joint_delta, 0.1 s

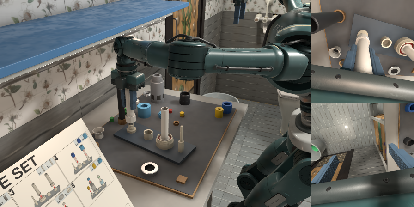R joints 138 70 -100 120 -57 111 -125, 309 -298 1191, 0 0 -100, 0 100 0, 110. L joints 100 45 -106 80 -81 83 -65, 540 287 981, 0 0 -100, -99 15 0, 25. Torso joints 412. Base. Camera 67 1016 1427, 40 -79 -46, -89 -45 -1

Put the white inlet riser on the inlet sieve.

L491496496498494493502490 B500500500
